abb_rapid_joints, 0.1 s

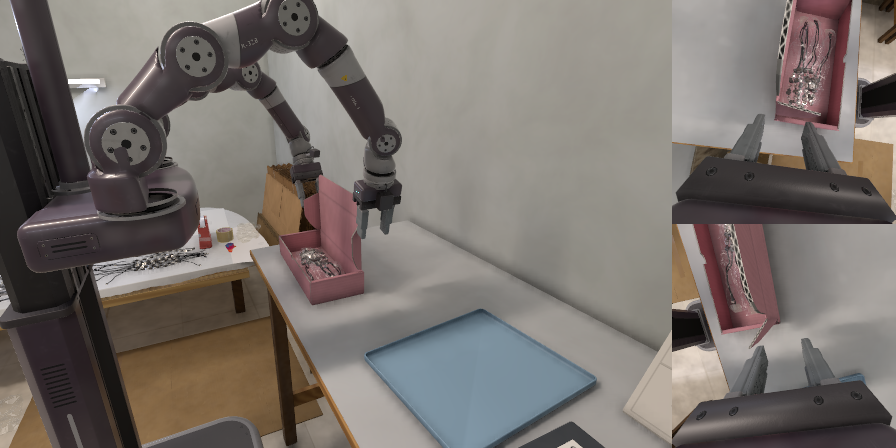R joints 0 44 13 87 25 36 73, 518 -130 188, 3 24 -97, 100 -4 2, 48. L joints 22 55 17 72 34 54 41, 509 262 155, 0 -49 -87, -100 4 -2, 52. Torso joints 774. Base. Camera 123 -860 503, 36 87 -34, 92 -39 -3
T_ROB_R: MoveAbsJ [-0.4,44.5,13.0,87.0,24.5,36.1,72.8], vmax, fine, tool0;
T_ROB_R: g_MoveTo 48.4;
T_ROB_L: MoveAbsJ [22.1,54.7,16.6,71.7,33.9,53.9,41.2], vmax, fine, tool0;
T_ROB_L: g_MoveTo 52.2;
Set_torso [773.8];
Set_base [0.0,0.0,0.0];

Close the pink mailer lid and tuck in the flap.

T_ROB_R: MoveAbsJ [-0.4,46.6,15.5,86.4,30.5,33.0,66.7], vmax, fine, tool0;
T_ROB_R: g_MoveTo 52.4;
T_ROB_L: MoveAbsJ [20.5,55.0,15.9,70.8,32.4,52.8,43.9], vmax, fine, tool0;
Set_base [0.0,-0.1,0.0];
